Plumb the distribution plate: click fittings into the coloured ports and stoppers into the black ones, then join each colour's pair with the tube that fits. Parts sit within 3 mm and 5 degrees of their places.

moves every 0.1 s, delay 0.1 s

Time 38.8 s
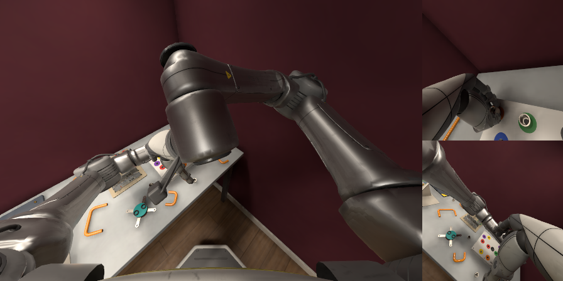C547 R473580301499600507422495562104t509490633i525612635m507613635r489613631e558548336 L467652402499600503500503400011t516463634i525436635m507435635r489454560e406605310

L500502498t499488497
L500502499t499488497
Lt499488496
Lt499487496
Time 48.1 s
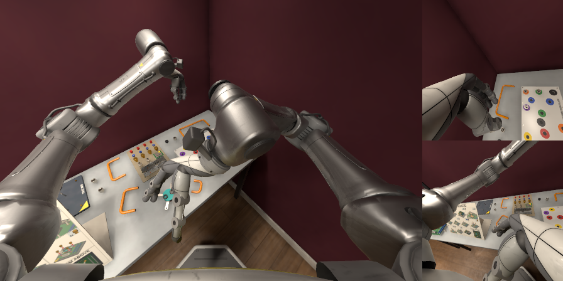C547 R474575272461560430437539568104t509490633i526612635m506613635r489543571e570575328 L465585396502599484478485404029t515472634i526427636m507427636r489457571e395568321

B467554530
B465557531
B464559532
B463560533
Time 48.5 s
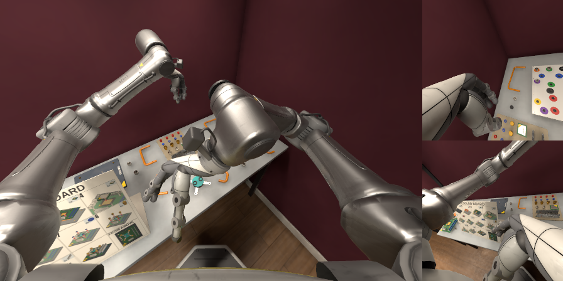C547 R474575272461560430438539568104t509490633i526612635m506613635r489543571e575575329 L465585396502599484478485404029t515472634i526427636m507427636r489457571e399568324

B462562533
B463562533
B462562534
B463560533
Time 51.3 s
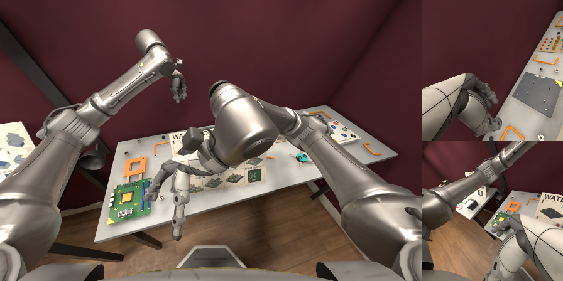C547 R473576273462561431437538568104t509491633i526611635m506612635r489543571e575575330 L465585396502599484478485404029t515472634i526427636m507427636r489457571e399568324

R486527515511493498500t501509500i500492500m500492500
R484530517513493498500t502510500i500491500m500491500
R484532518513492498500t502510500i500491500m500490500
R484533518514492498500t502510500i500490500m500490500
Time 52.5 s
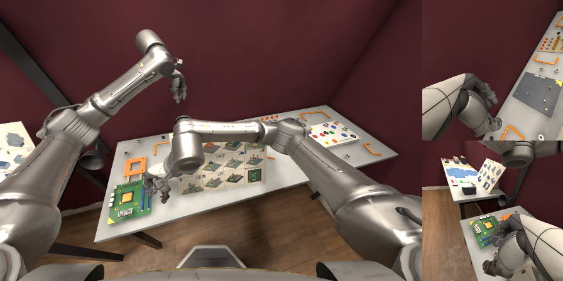C547 R454618298490593465416511553037t514524634i526576635m506578635r489543571e562580329 L465585396502599484478485404029t515472634i526427636m507427636r489457571e400568324

R484533517514492499500t500509498i499495499m500495498r500501499
R485533516514492498500t500501500i500499500m500499500r500501500
R487533515513492498500t500501500
R490532511512492499500t500509498i500496499m500496499r500500498
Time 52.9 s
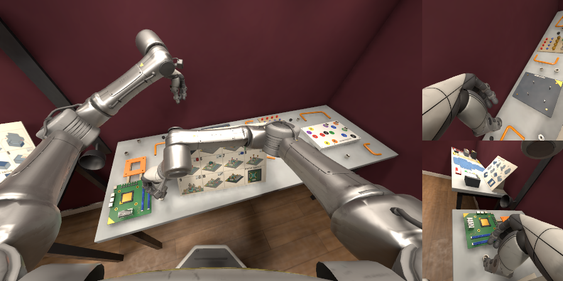C547 R447636308498599486409504542030t515527634i525573635m506574635r489544571e554582329 L465585396502599484478485404029t515472634i526427636m507427636r489457571e400568324

R493530507511494499500t500500501i500501500m501500500r500499500
R496524502508496500500
R499518500504498500500t499495501m500503501e499511495
R501509499
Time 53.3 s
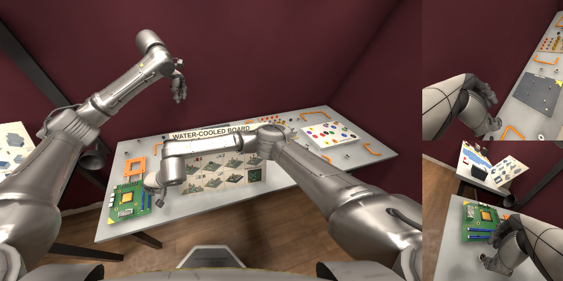C547 R444647311500600499406500535029t515529634i525574635m507574635r489543571e551585327 L465585396502599484478485404029t515472634i526427636m507427636r489457571e400568324

hold
R501499499
hold
R501500499
R501503498
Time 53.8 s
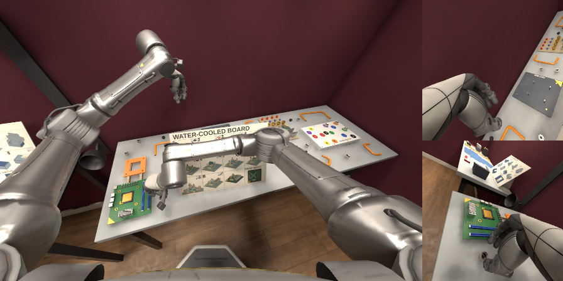C547 R444650311500600500406500534031t515527634i525574635m507575635r489543571e551587327 L465585396502599484478485404029t515472634i526427636m507427636r489457571e400569324

R502507497
R501510497
R501512498t500502500i500499500m500498500
R501512499t501505500i500496500m500495500
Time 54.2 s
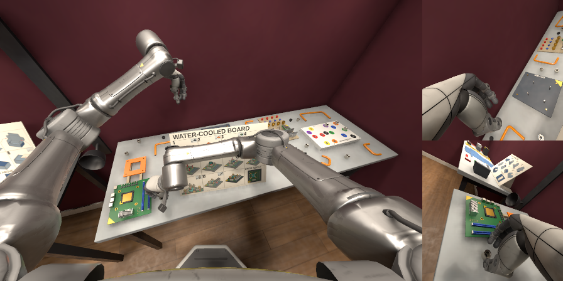C547 R444654311500600500406500534031t515527634i525574635m507575635r489543571e551589326 L465585396502599484478485404029t515472634i526427636m507427636r489457571e400569324

R501511499
R501508499t501504500i500496500m500495500
R501504499t501503500i500496500m500495500
Rt500503500i500496500m500495500
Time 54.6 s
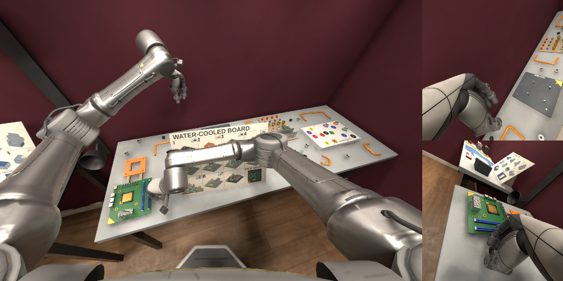C547 R444658311500600500406500534019t516533634i525569635m507568635r489543571e550591324 L465585396502599484478485404029t515472634i526427636m507427636r489457571e400568324

Rt501503500i500496500m500495500
Rt501503500i500496500m500495500
Rt500499500i500496500m500500499
R501497499i500496500m500501499
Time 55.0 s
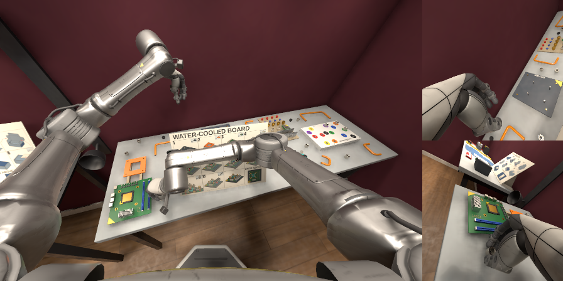C547 R444658311500600500406500534014t516534634i525564635m507564636r489543571e550591324 L465585396502599484478485404029t515472634i526427636m507427636r489457571e400568324

R502488500i500495500
R503476500i500495500
R508463502500504500500t500501500i500498500e507485508
R515455504500509500500t501506499i499499499m500498500r500501500
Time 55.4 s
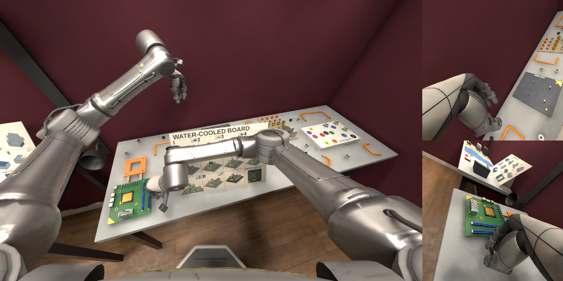C547 R445651311500600500406500535014t516532634i526560636m507565635r489543571e551588326 L465585396502599484478485404029t515472634i526427636m507427636r489457571e400568324

R529459508500512500500t501510498i499498499m500497499r500500497
R541468512500512500500t501510497i499497498
R547475515500512500500t501510497i499495498m500496498r500500497e543487503
R549479516500513499500t501510497i499494498m500495498r500500497e545489500
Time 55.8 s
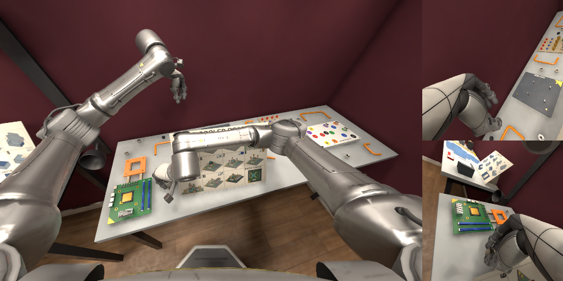C547 R460634317499600500415499552011t516535634i525561635m507565635r489543568e566579329 L465585396502599484478485404029t515472634i526427636m507427636r489457571e400568324

R550481516500513499500t501511497i499493498m500494498r500500497
R550480516500513499500t500511497r500501497
R550480516500513499500t500511497r500501497
R549481516500513499500t500511497r500501497
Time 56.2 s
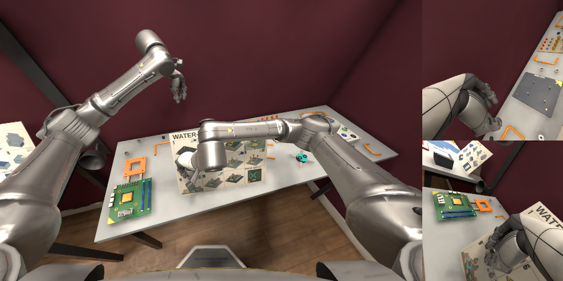C547 R479627323499600500425499566011t516535634i526560635m507564635r489544564e581575328 L465585396502599484478485404029t515472634i526427636m507427636r489457571e399568324

R550481516500513499500t500511497r500501497e545485487
R551481516500513499500t500511497
R552484515500513500500t500511497r500501499
R552486514500513500500t500511497r500502499
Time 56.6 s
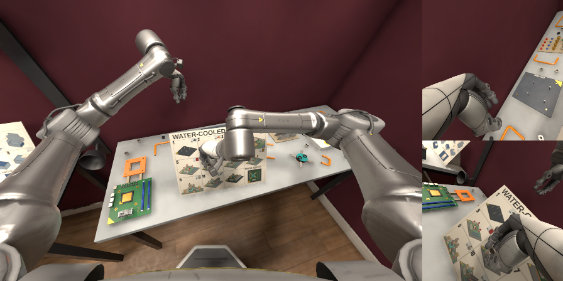C547 R503618330499600501440499580011t516535634i526560635m507564635r489545561e605566320 L465585396502599484478485404029t515472634i526427636m507427636r489457571e399568324

R553489513499513499500t500512497
R553491512499513499500t500512497
R553494511500513499500t500511497
R554497509500513499500t500507498i499496499m500497499
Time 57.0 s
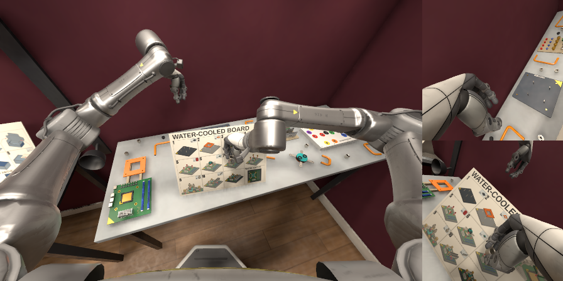C547 R523615335499600500455500589011t516535634i526560635m507564635r489547560e620560311 L465585396502599484478485404029t515472634i526427636m507427636r489457571e399568324

R554499508500513500500t500507498
R553502507500513500500t500507497i499496498
R554506507500513499500t500508498
R554508506500513499500t500508498
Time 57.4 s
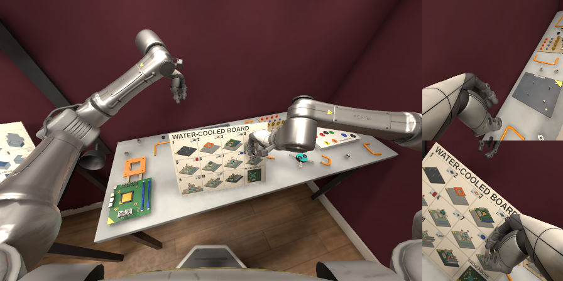C547 R546615339499600500473500596011t516535634i526560635m507564635r489547560e636553294 L465585396502599484478485404029t515472634i526427636m507427636r489457571e399568324

R552509504500512499500t500509498m499497498
R552511504500512499500t500510497m499496498
R552512505501513500500t500510497i499495498
R552512506501513500500t500511497
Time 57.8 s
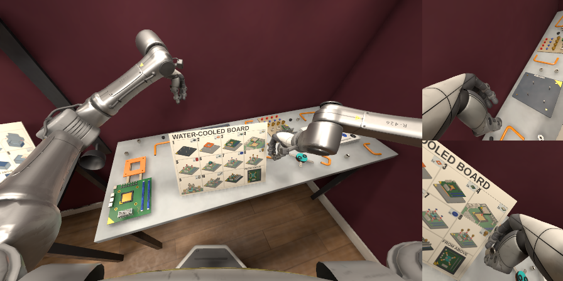C547 R569620341500600500491500600011t516535634i526561635m506564635r489547560e645547277 L465585396502599484478485404029t515472634i526427636m507427636r489457571e399568324

R551511508500513499500t500511497i498494498m500495498
R551511511500513499500t500512497
R550510513500513500500t500511497
R550510515500512500500t500511497i499493498
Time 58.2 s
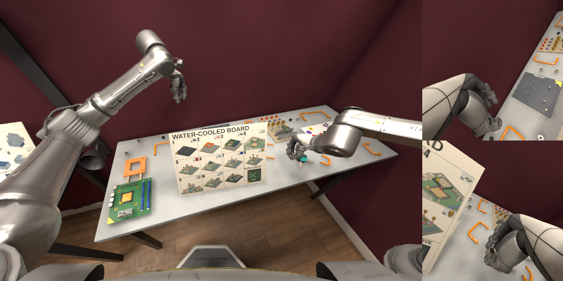C547 R592626346499600500511500599011t516536634i525561635m506564635r489547560e649543266 L465585396502599484478485404029t515472634i526427636m507427636r489457571e399568324

R549509517501512499500t500511497
R549509519501513499500t500511497
R547509521500513499500t500511497
R547508523500513499500t500512497
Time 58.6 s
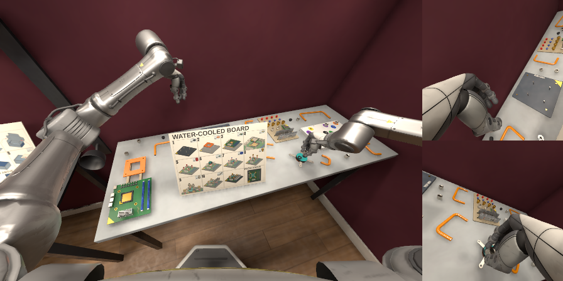C547 R614630353499600500529500596010t516535634i526560635m506564635r489547560e650542262 L465585396502599484478485404029t515472634i526427636m507427636r489457571e399568324

R545508526501513499500t500512497
R544507528501513500500t500512496
R544507528501513500500t500512496e494514519
R544506529501513499500t500511496
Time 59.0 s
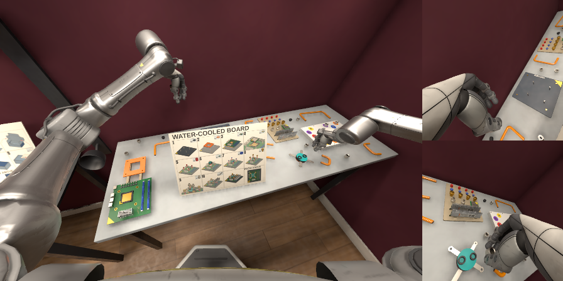C547 R637635366499600500549501587010t516536634i526560635m506564635r489547560e649548267 L464585396502599484478485404029t515472634i526427636m507427636r489457571e399568324

R543506529501512499500t499511497
R543507529501512499500t499511497
R543507529501513499500t499511497
R543507529500513499500t499512497
